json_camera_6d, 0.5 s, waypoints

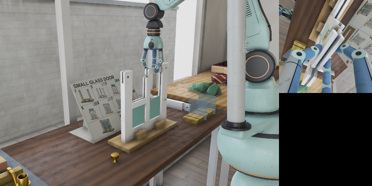R 64 -113 1146, 0 96 27, -77 -17 62, 29, tips 0 -16 150, 19 16 147, -19 16 147. Base. Camera 525, 1 -96 -28
{"arm": {"position": [0.064, -0.113, 1.146], "rotation": [-0.642, 0.212, -0.737, -0.767, -0.174, 0.618], "gripper": 0.029, "thumb": [0.000, -0.016, 0.150], "index": [0.019, 0.016, 0.147], "middle": [-0.019, 0.016, 0.147]}, "base": [0.000, 0.000, 0.000]}

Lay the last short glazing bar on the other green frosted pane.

{"arm": {"position": [0.073, -0.107, 1.159], "rotation": [-0.643, 0.212, -0.736, -0.766, -0.174, 0.619], "gripper": 0.014, "thumb": [0.000, 0.015, 0.131], "index": [0.009, -0.006, 0.139], "middle": [-0.009, -0.006, 0.139]}, "base": [0.000, 0.000, 0.000]}
